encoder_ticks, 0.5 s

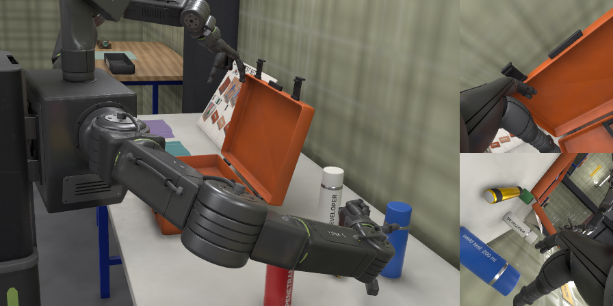R joints 85 85 -108 95 15 46 -28, 533 -355 152, 96 28 -5, -28 96 -4, 80, tips 13 -7 104, 20 86 105, 5 86 105, -9 33 55, -18 32 50. L joints -22 129 36 108 101 -57 45, 517 268 305, 0 0 -100, -100 0 0, 81, tips 13 11 103, 20 -89 104, 5 -90 105, -8 -33 56, -18 -32 50. Torso joints 664. Base. Camera -178 -1089 607, 44 84 -32, 89 -45 5
3019,3020,821,3126,2219,2574,1729,80,13,-7,104,20,86,105,5,86,105,-9,33,55,-18,32,50,1796,3518,2458,3282,3197,1396,2564,81,13,11,103,20,-89,104,5,-90,105,-8,-33,56,-18,-32,50,664,0,0,2048

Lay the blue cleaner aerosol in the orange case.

2941,2985,808,3093,2333,2596,1604,80,13,-7,105,20,86,106,5,86,106,-9,33,55,-17,32,50,1795,3518,2458,3282,3197,1396,2564,81,13,10,103,20,-89,104,5,-90,105,-8,-34,56,-18,-32,50,664,0,0,2048
